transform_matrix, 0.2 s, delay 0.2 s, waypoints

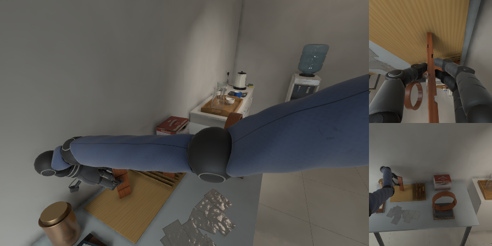R 860 -635 122, -43 -53 -73, 72 -69 8, 10, tips 0 -16 177, 15 15 178, -15 16 177. Base. Camera 509 -146 657, 11 -89 -45, -99 -12 0
matrix: 0.550 0.719 -0.426 0.860 0.491 -0.690 -0.531 -0.635 -0.676 0.083 -0.732 0.122; gripper: 0.010; thumb: 0.000 -0.016 0.177; index: 0.015 0.015 0.178; middle: -0.015 0.016 0.177
base: 0.000 0.000 0.000

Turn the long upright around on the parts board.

matrix: 0.544 0.724 -0.424 0.860 0.505 -0.686 -0.524 -0.635 -0.670 0.070 -0.739 0.121; gripper: 0.015; thumb: 0.000 -0.019 0.177; index: 0.015 0.018 0.178; middle: -0.015 0.020 0.177
base: 0.000 0.001 0.000
